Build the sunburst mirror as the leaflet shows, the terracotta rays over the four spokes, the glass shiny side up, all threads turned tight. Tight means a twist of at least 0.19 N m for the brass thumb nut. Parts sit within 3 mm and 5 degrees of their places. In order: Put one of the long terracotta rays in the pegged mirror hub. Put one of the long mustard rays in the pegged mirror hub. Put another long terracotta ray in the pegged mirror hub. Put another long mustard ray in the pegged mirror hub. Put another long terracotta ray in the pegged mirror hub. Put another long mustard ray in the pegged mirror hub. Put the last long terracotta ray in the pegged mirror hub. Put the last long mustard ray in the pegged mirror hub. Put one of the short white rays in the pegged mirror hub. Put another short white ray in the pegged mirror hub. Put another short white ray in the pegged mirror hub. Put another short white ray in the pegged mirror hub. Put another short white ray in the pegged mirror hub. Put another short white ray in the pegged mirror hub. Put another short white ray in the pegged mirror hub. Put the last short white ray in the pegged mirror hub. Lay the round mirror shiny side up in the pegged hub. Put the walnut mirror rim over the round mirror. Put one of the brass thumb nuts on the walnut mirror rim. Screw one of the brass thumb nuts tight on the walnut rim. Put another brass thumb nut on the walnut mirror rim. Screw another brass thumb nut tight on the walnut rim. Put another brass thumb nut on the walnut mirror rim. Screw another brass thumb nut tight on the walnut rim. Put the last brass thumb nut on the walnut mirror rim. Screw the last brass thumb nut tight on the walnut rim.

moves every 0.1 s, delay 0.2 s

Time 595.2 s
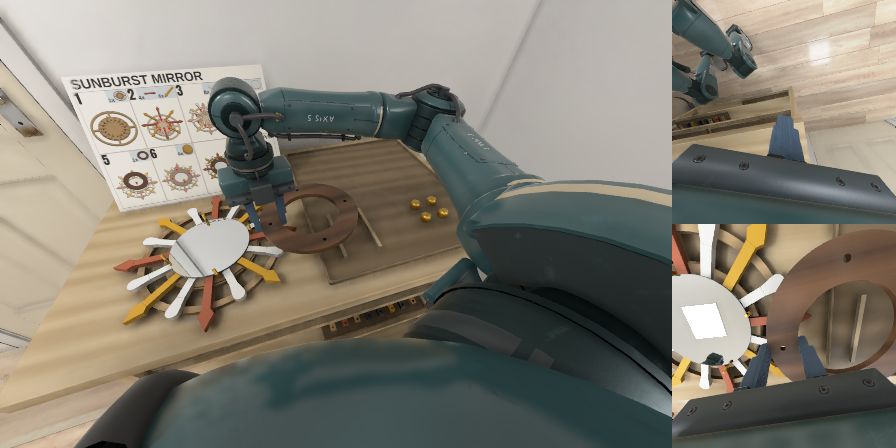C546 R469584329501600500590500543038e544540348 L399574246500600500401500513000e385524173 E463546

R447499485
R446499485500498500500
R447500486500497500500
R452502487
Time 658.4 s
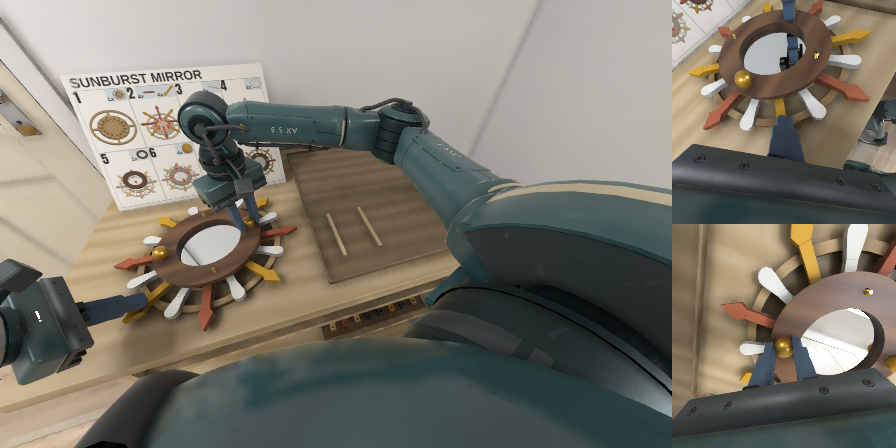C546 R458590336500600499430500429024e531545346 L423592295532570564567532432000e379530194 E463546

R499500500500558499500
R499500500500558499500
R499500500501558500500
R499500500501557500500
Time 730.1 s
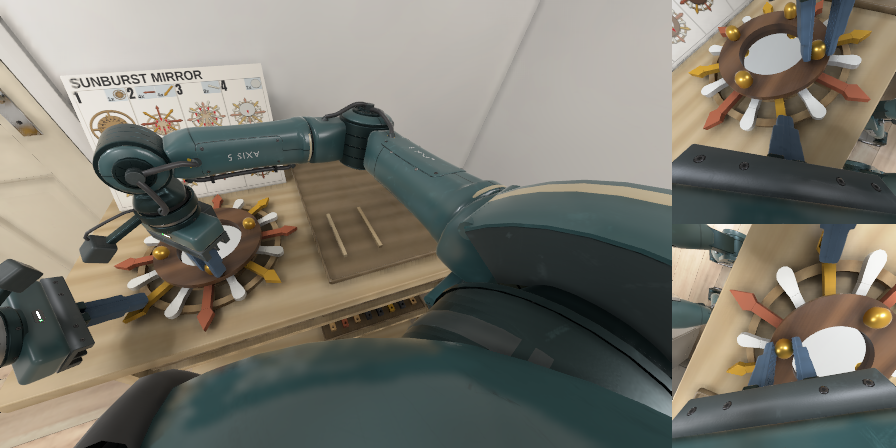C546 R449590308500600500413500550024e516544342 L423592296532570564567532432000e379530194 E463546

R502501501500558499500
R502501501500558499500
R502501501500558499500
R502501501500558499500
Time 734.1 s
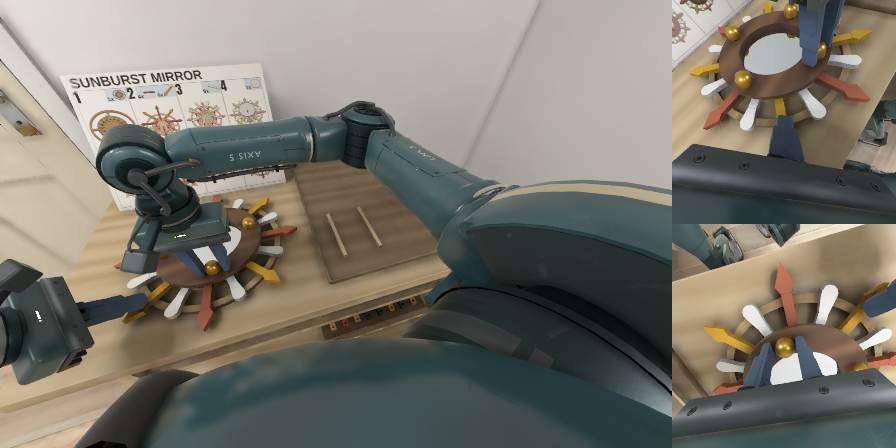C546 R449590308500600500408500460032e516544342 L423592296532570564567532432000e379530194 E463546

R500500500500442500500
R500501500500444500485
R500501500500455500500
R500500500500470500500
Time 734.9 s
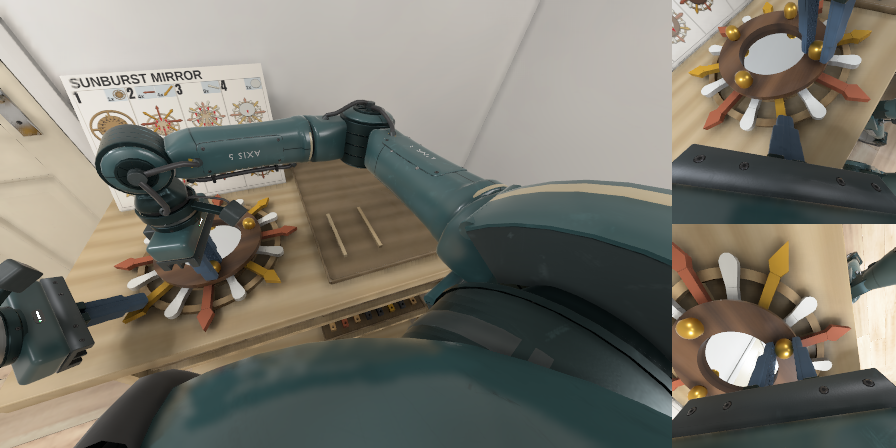C546 R449590308500600500515500401024e516543342 L423592296532570564567532432000e379530194 E463546

R500500501500556500500
R500500501500558500500
R500500501500558500500
R500500501500558500500
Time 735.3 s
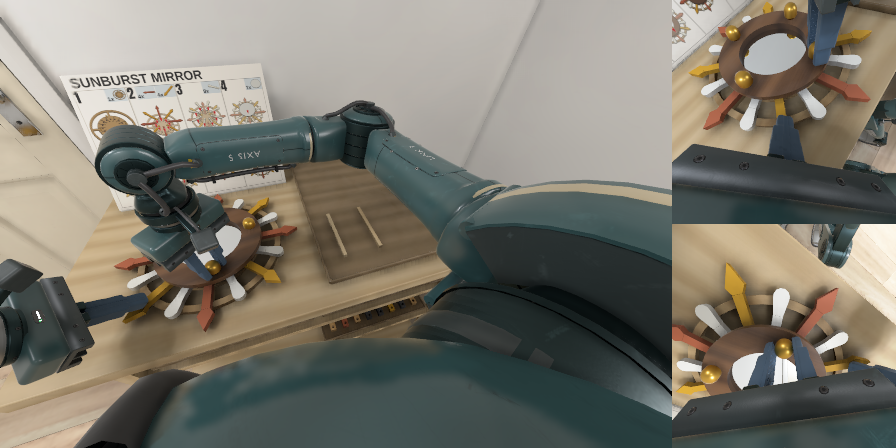C546 R449590308500600500447500415024e516544342 L423592296532570564567532432000e379530194 E463546

R500500501500558500500
R501500501500558500500
R501500501500558500500
R501500501500558500500
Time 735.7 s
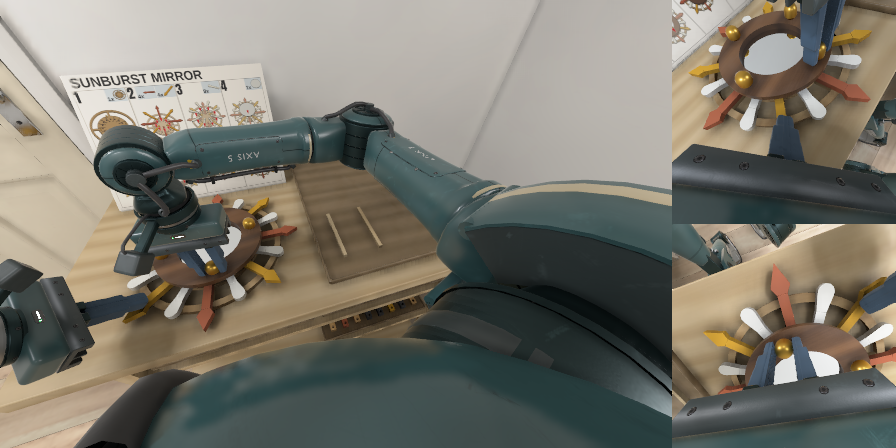C546 R449590308500600500401500486024e516544342 L423592296532570564567532432000e379530194 E463546

R501500501500558500500
R501500501500558500500
R501500501500558500500
R501500501500558500500
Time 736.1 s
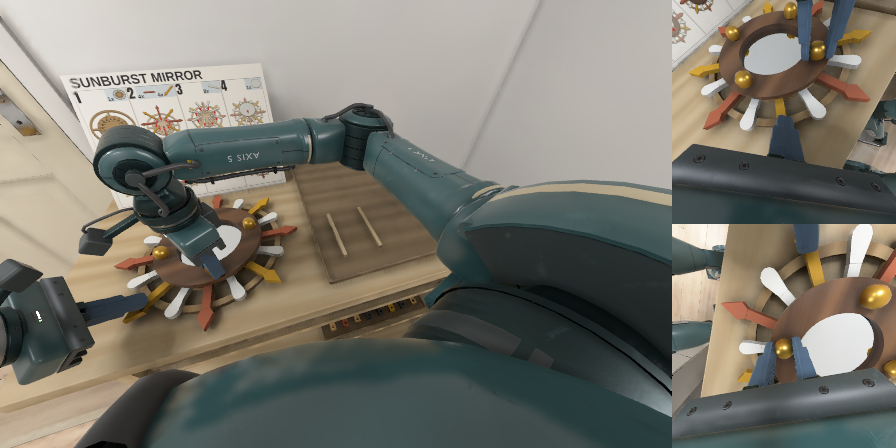C546 R449590308500600500426500568024e516545341 L423592296532570564567532432000e379530194 E463546

R501500501500558500500
R502500501500558499500
R502500501500558499500
R501500500500558500500
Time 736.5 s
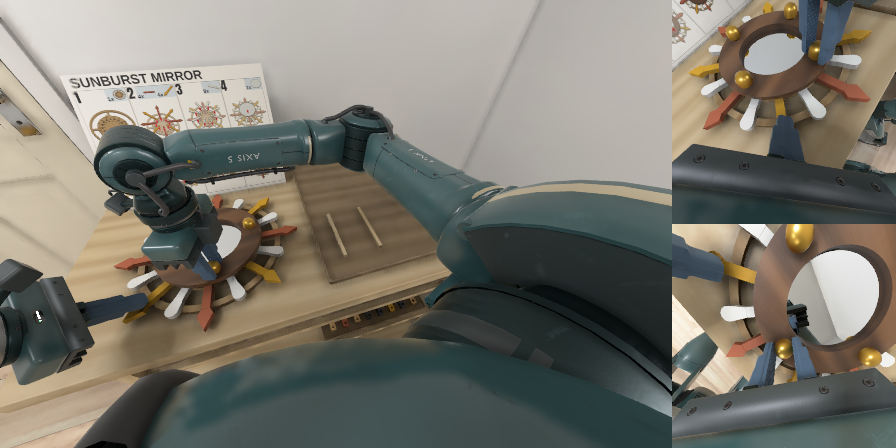C546 R449591308500600500505500600024e516545341 L423592296532570564567532432000e379530194 E463546

R501500500500558500500
R501500500499557500500
R501500500499557500500
R501501500500558500500
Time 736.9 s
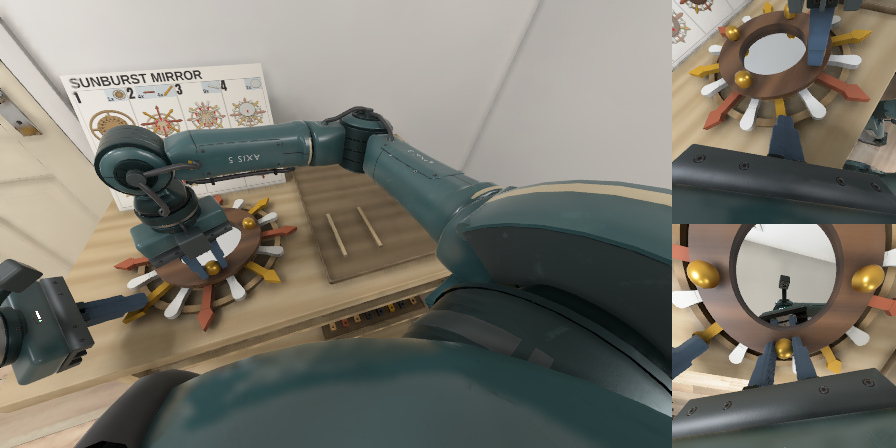C546 R449591308500600500580500560024e516546341 L423592295532570564567531432000e379530194 E463546

R501501500500558500500
R501501500499556500500e500499500
R501501500499546500500
R501500500500533500500
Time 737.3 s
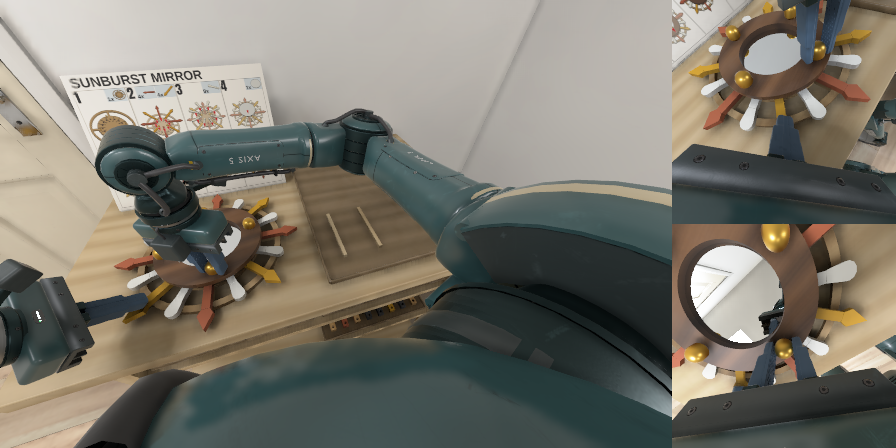C546 R449591308500600500597500477024e516547341 L423592296532570564567532432000e379530194 E463546

R500500500500518499500
hold
hold
R500500500500488500510
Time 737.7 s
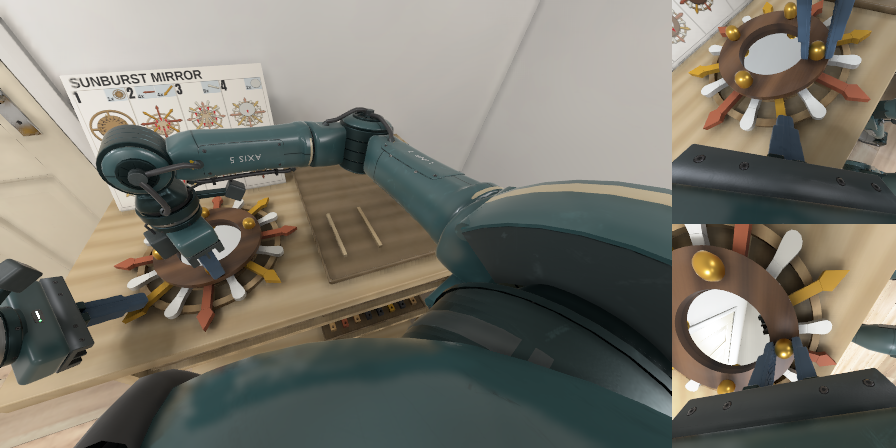C546 R449591308500600500573500432024e516546341 L423592296532570564567532432000e379530194 E463546

R500500500500473500508
R500500500500459500500
R500501500500448500500
R500501500500443500500
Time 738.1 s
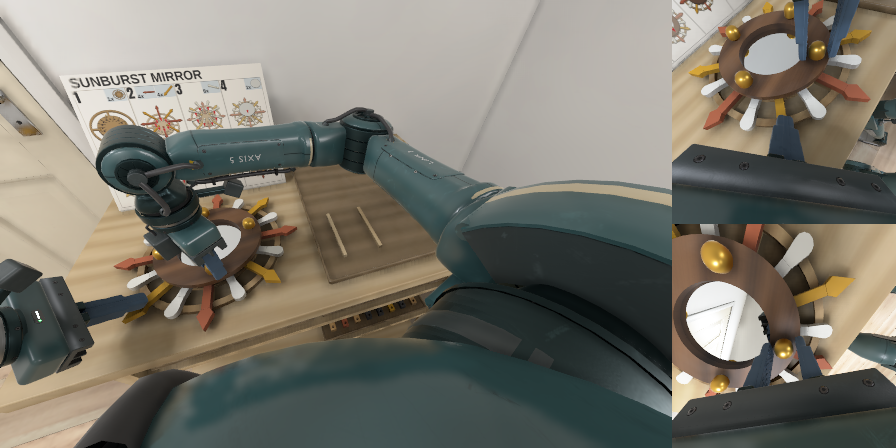C546 R449591308500600500585500447032e516546341 L423592295532570564567532432000e379530194 E463546

R500500500500442500500
R500500501500442500500
R500500501500443500500
R500500500500443500500
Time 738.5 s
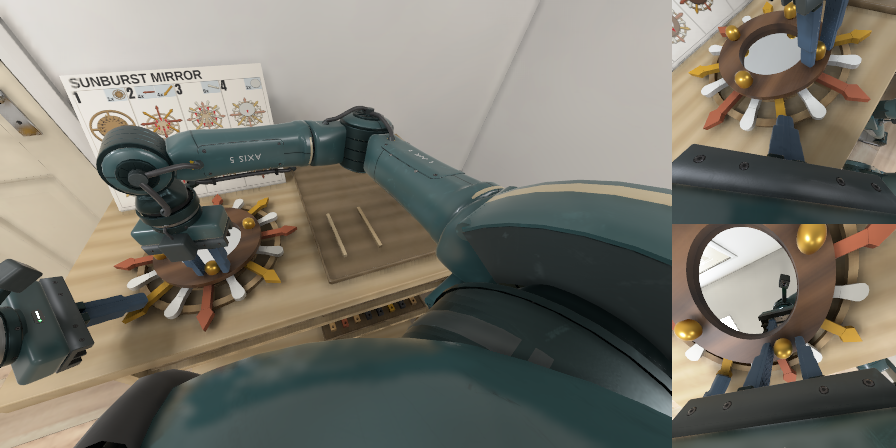C546 R449591308500600500596500527032e516546341 L423592296532570564567532432000e379530194 E463546

R499500500500442500500 L500503499
R499500500500442500500
R500500500500442500500 L500504499
R500500500500442500500
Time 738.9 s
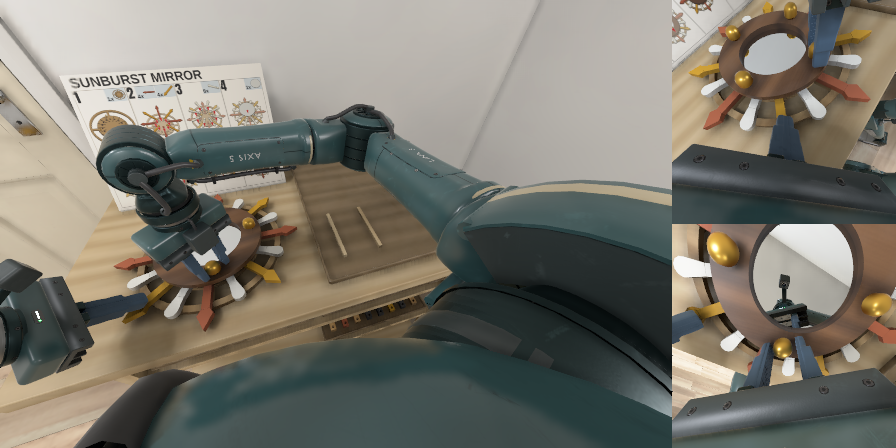C546 R449591308500600500542500591032e516545342 L423592296532570564567532432000e379530194 E463546

R500501500500442500500
R500501500500442500500
R500500500500443500500
R500500500500443500500
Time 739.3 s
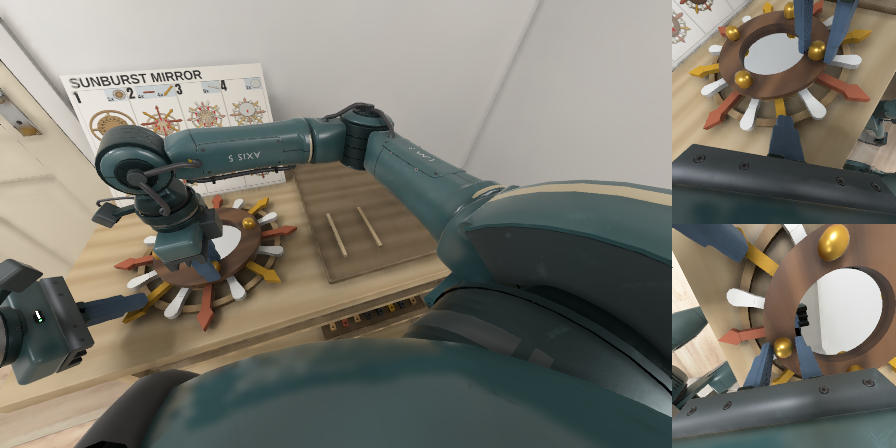C546 R449591308500600500456500590032e516544342 L423592296532570564567532432000e379530194 E463546

R500500500500442500500
R500500500500442500500
R499500500500442500500
R499500500500442500500
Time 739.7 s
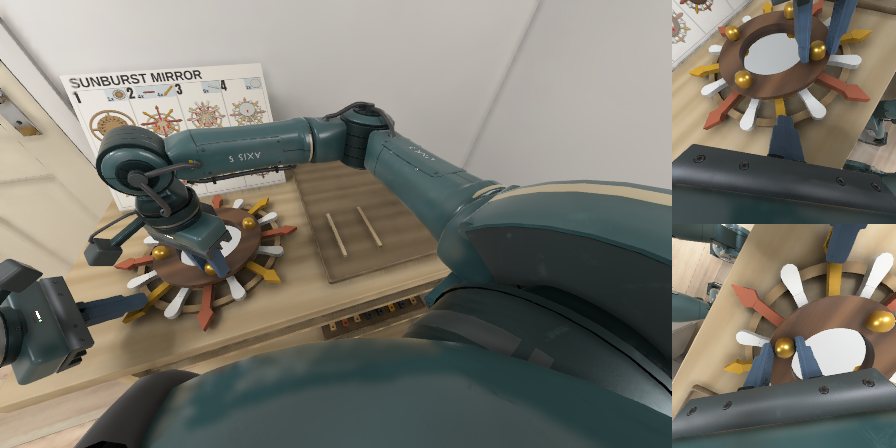C546 R449591308500600500403500524032e516544342 L423592296532570564567532432000e379530194 E463546

R500500500500442500500
R500500500500442500500
R500500500500443500500
R500500500500443500500
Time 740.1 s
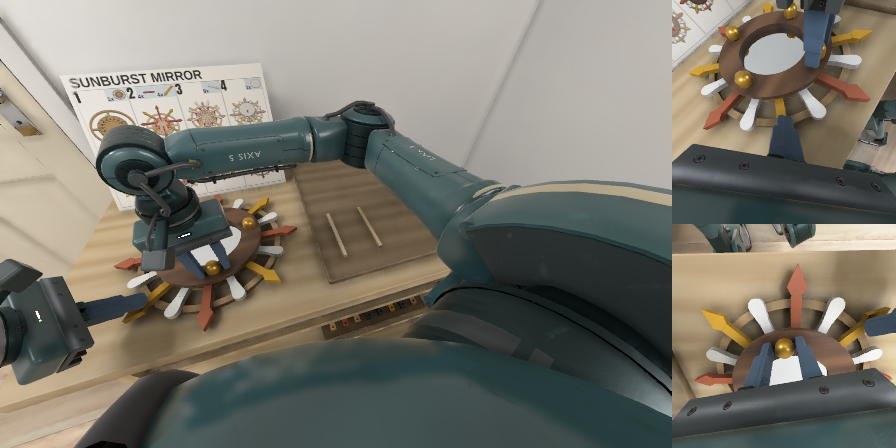C546 R449591308500600500420500441032e516544342 L423592296532570564567532432000e379530194 E463546

R500500501500444500485
R499501501500454500500
R499501500500469500500
R500501501501495500500
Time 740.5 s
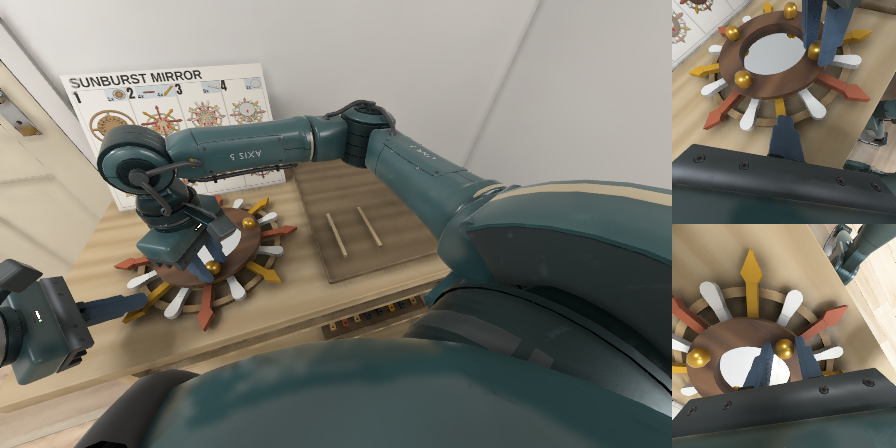C546 R450590308500600499493499400031e517543342 L423592296532570564567532432000e379530194 E463546

R500501500500519500500
R500501500500539499500
R500501501500552499490
R500501501500557500500
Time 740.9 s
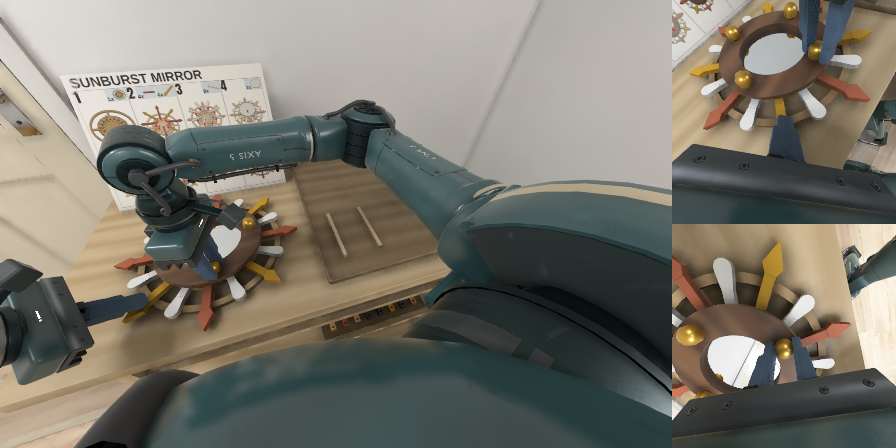C546 R449591308500600499505499400024e517544342 L423592296532570564567532432000e379530194 E463546

R500501501500558500500
R500501501500558500500
R500501501500558500500
R500501501500558499500
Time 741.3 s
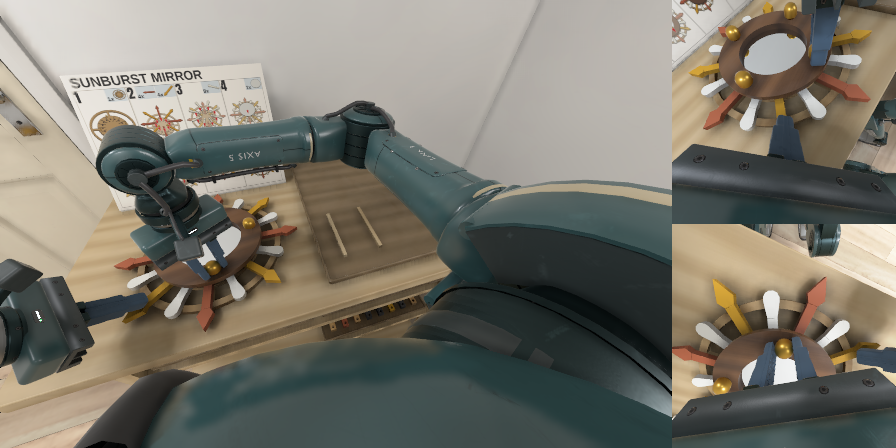C546 R449591308500600499430500429024e516544342 L423592296532570564567532432000e379530194 E463546

R500501501500558499500
R501501501500558500500
R501501501500558499500
R501501501500558499500
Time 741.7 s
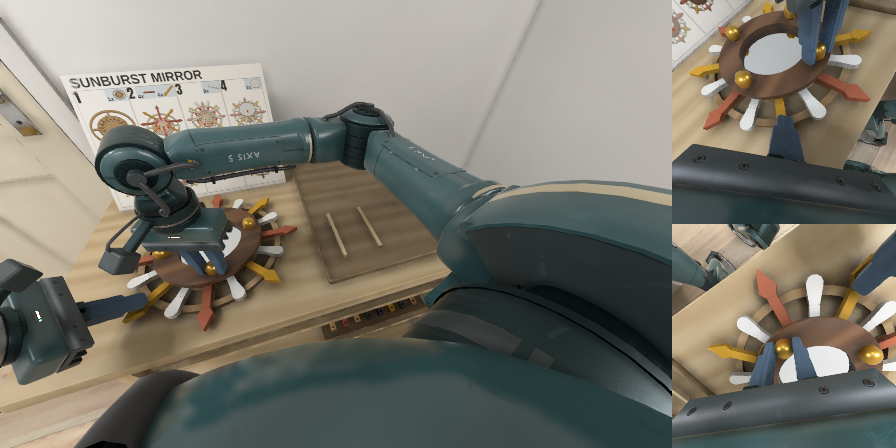C546 R449591308500600499400500508024e516544342 L423592296532570564567532432000e379530194 E463546

R501501501500558499500
R501501501500558499500
R501501501500558499500
R502501501500558499500
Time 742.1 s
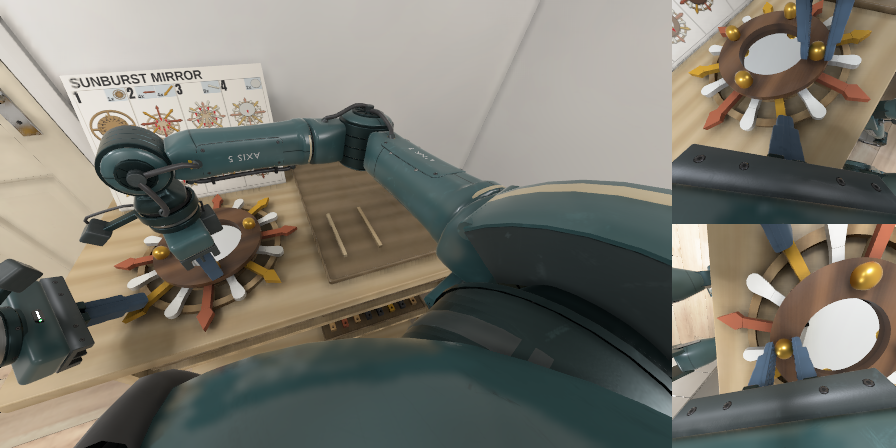C546 R449591308500600500443500582024e516545342 L423592296532570564567532432000e379530194 E463546

R502501501500558499500
R502501501499558499500
R502501500499558500500
R502501500500558500500
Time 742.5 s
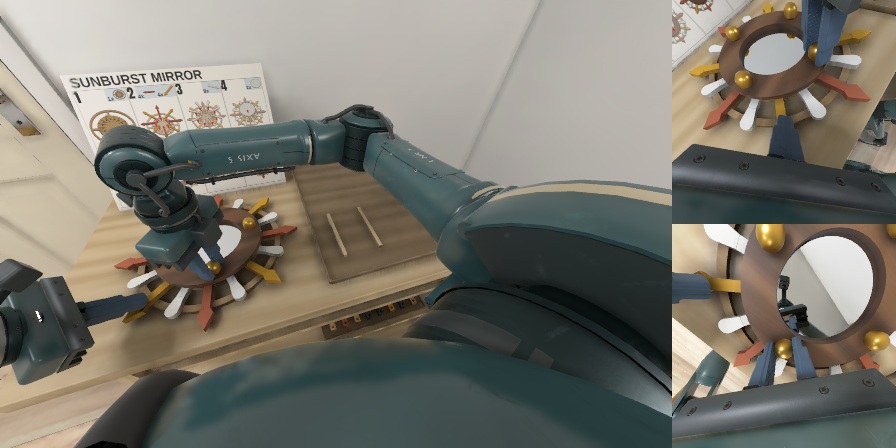C546 R449591308500600500526500596024e516545341 L423592296532570564567532432000e379530194 E463546

R501501500500557499500
R501501500499557499500
R501501500499558500500
R501501500500558500500
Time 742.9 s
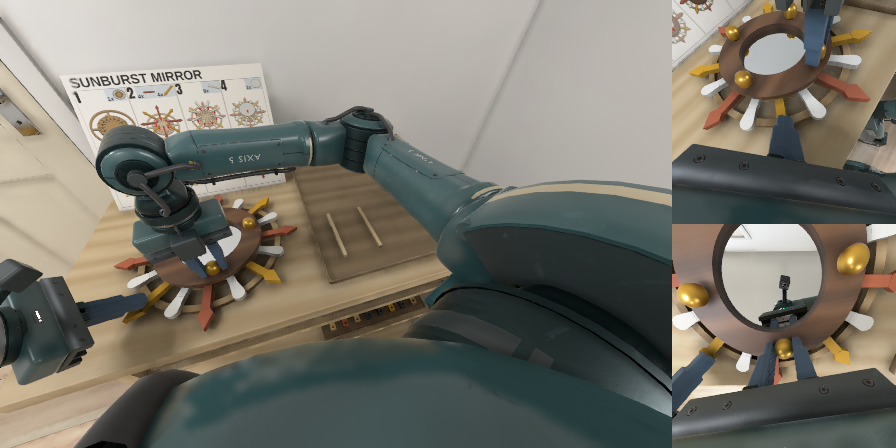C546 R449591308500600500591500542024e516546341 L423592296532570564567532432000e379530194 E463546

R501501500500556499500
R501501500500546499500
R500501500500533500500
R500501500500517500500
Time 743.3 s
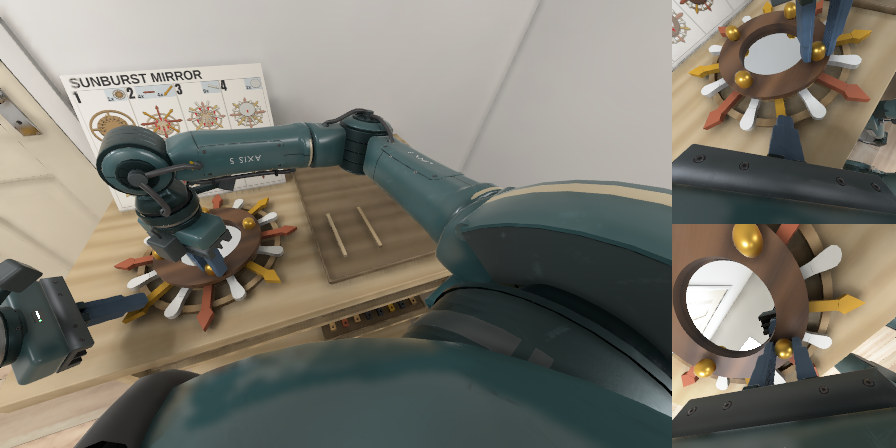C546 R449591308500600500591500458024e516547341 L423592296532570564567532432000e379530194 E463546

hold
R500501500500501500500
hold
hold
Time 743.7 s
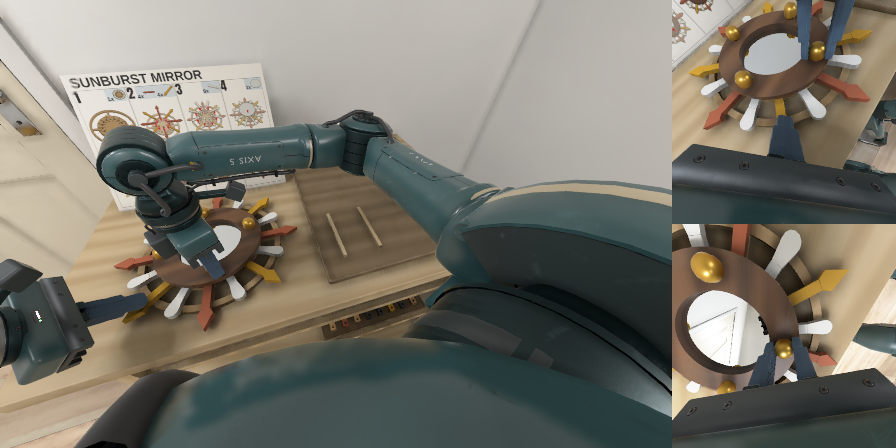C546 R449591308500600500574500432024e516547341 L423592296532570564567532432000e379530194 E463546

R500501500500488500510
R500501500500473500508
R500501500500458500500
R500501500500448500500
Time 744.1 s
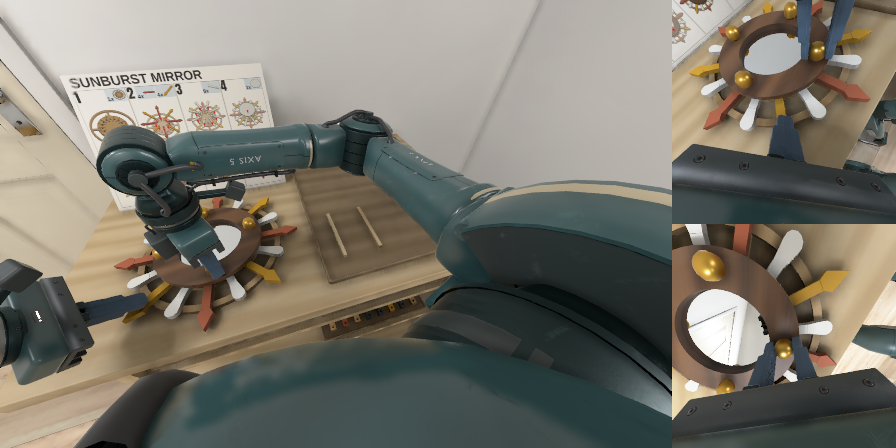C546 R449591308500600500578500437024e516547341 L423592296532570564567532432000e379530194 E463546

R500500500500443500500
R500499500500442500500
R500500500500442500500
R499500501500442500500
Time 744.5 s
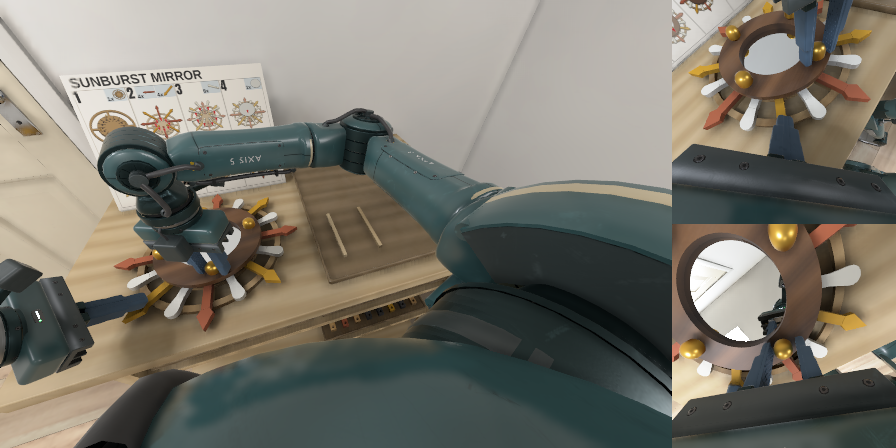C546 R449591308500600500600500505032e516546341 L423592296532570564567532432000e379530194 E463546

R499500501500442500500
R500500500500442500500
R500500500500441500500
R500500500500441500500
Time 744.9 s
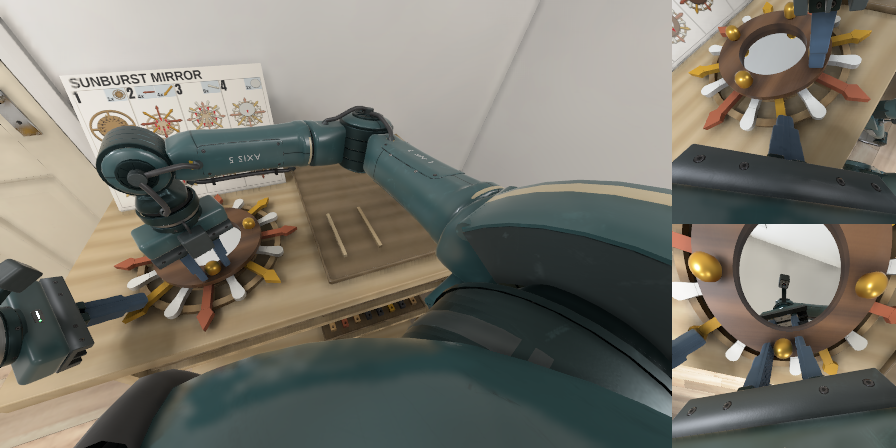C546 R449591308500600500559500580032e516546341 L423592296532570564567532432000e379530194 E463546

R500500500500442500500
R500501500500442500500
R499501500499442500500
R499500500499442500500
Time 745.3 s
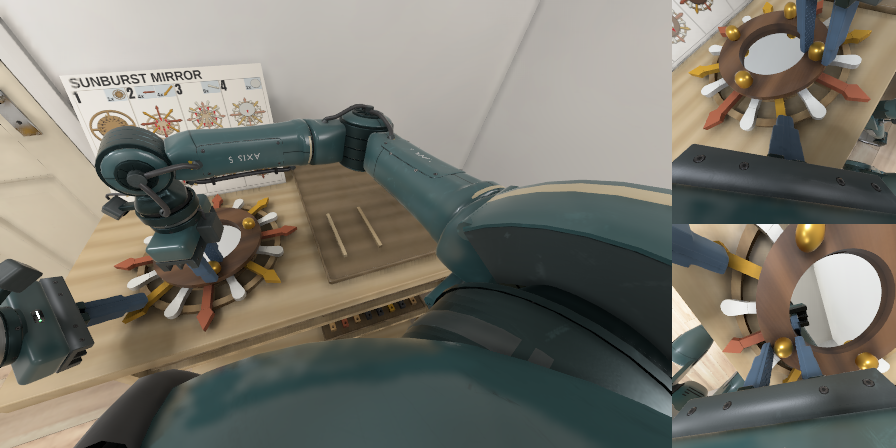C546 R449591308500600500475500597032e516545341 L423592296532570564567532432000e379530194 E463546

R500500500500442500500
R500500500500442500500
R500500500500442500500
R500500500500442500500
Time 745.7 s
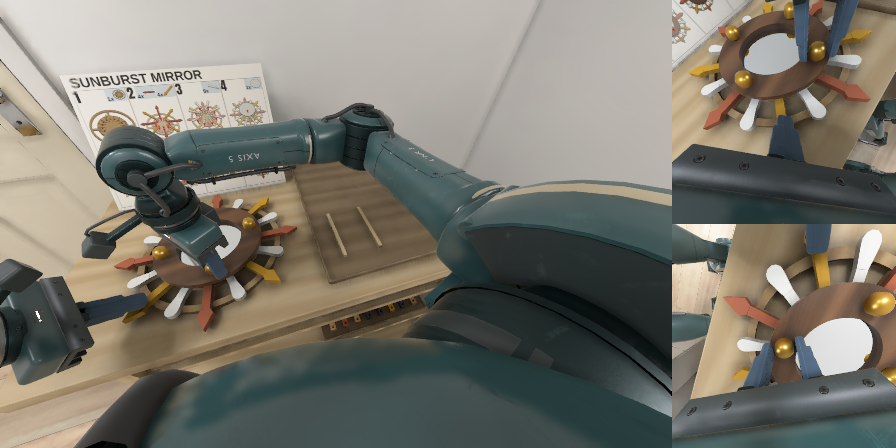C546 R449591308500600500409500542032e516544342 L423592296532570564567532432000e379530194 E463546

R500500501500442500500
R500500501500442500500
R500500500500442500500
R500500500500443500485
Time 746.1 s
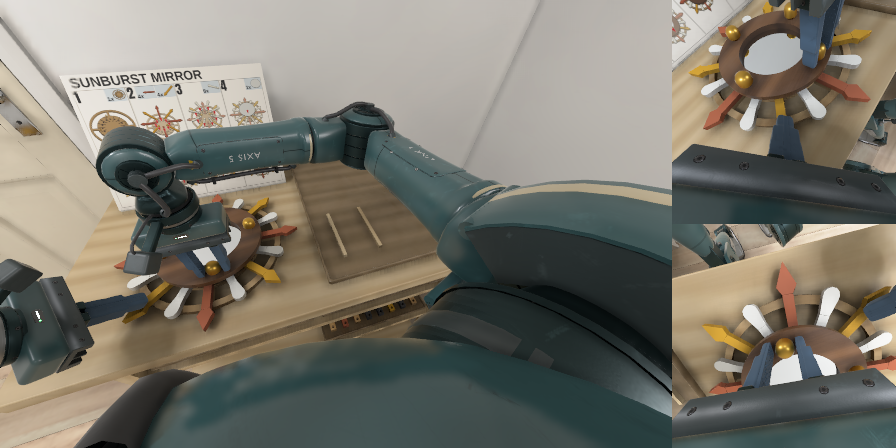C546 R449591308500600500410500457032e516544342 L423592296532570564567532432000e379530194 E463546

R499501500500454500500
R499501500500469500500
R500501501500491500500
R500501501500513500500
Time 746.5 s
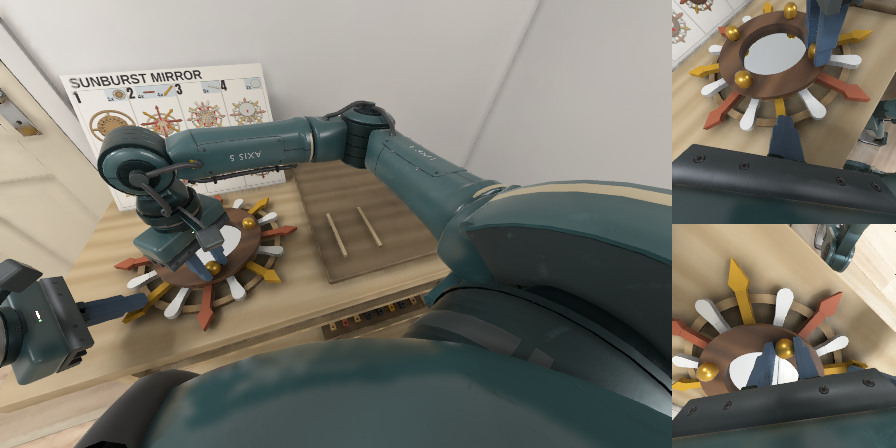C546 R449591308500600500469500405024e516544342 L423592296532570564567532432000e379530194 E463546

R500501501500529499500
R500501501500539499490
R500501501500543500500
R500501501500544500500
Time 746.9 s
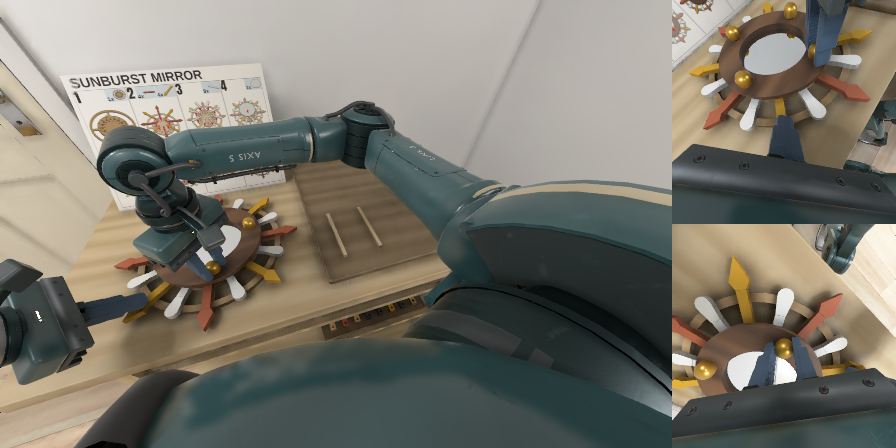C546 R449591308500600500459500409024e516544342 L423592296532570564567532432000e379530194 E463546

R500500501500544500500
R500500501500543500500
R500500501500543500500
R501500501500544500500
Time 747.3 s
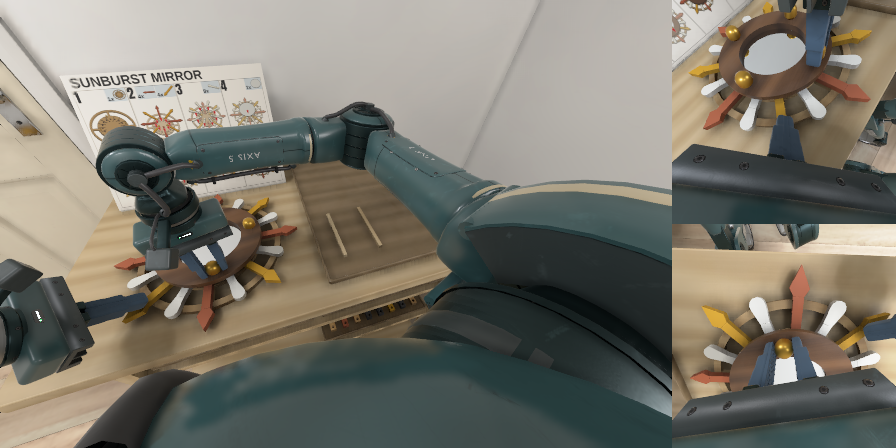C546 R449591308500600500412500453024e516544342 L423592296532570564567532432000e379530194 E463546

R501500501500544500500
R501500501500543500500
R501500501500543500500
R501500501500544500500
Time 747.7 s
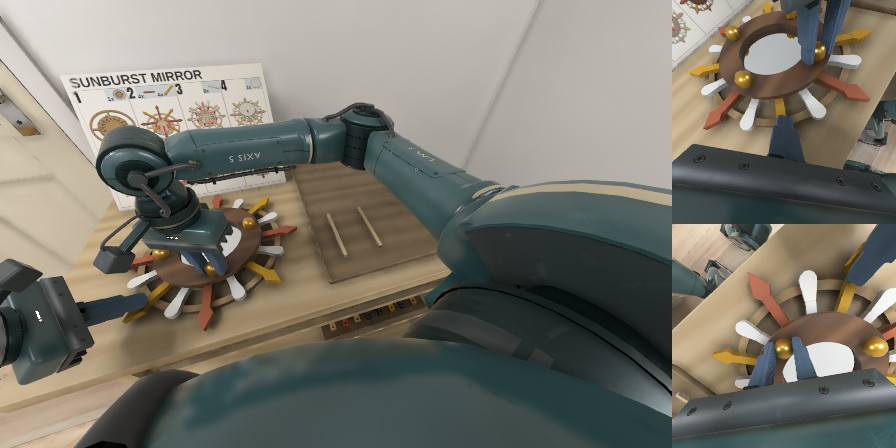C546 R449591308500600500401500516024e516544342 L423592296532570564567532432000e379530194 E463546

R501500501500544499500
R501500501500543499500
R501500501500543499500
R501500501500544499500
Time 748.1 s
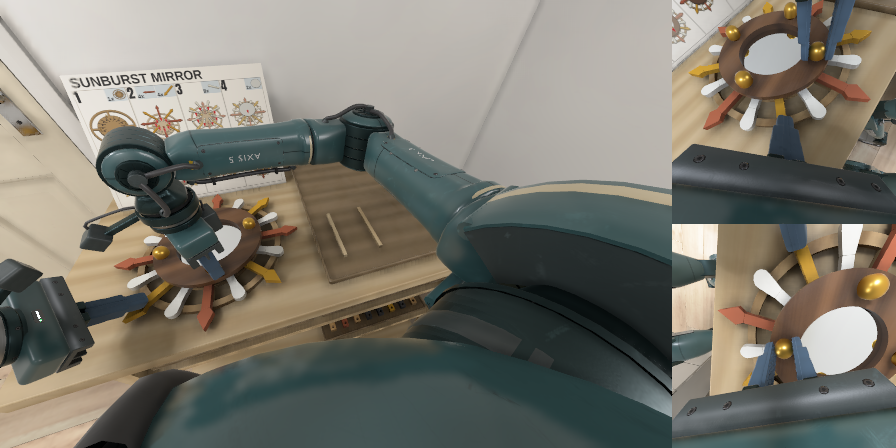C546 R449591308500600500431500573024e516545342 L423592296532570564567532432000e379530194 E463546

R501500501500544500500
R501500501500543500500
R501500501500543499500
R501500501500544499500
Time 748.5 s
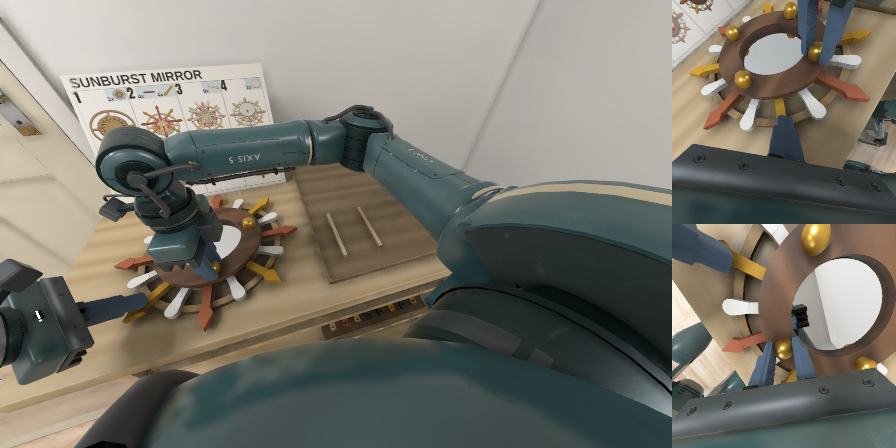C546 R449591308500600500490500599024e516545341 L423592296532570564567532432000e379530194 E463546

R501500500500544500500
R501500500500543500500
R501500500499543500500
R501500500499543500500
